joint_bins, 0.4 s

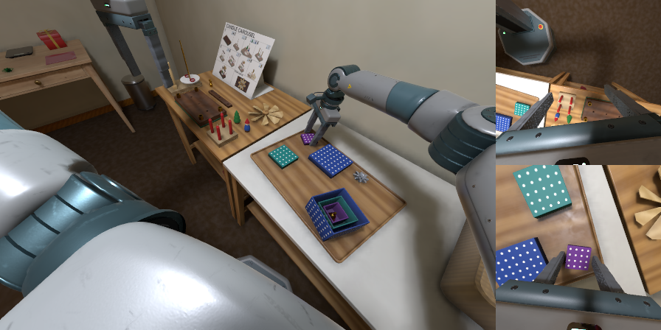R joints 91 -1 -99 55 -81 77 -72, 726 82 28, 2 11 -99, 81 58 8, 68. L joints 7 114 10 109 119 -97 22, 401 533 306, 0 0 -100, 0 100 0, 128. Torso joints 567. Base. Camera 120 41 525, 53 31 -79, 51 -86 0

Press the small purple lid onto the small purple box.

128 127 128 126 128 128 127 110 128 128 128 128 128 128 128 255 128 128 128 128
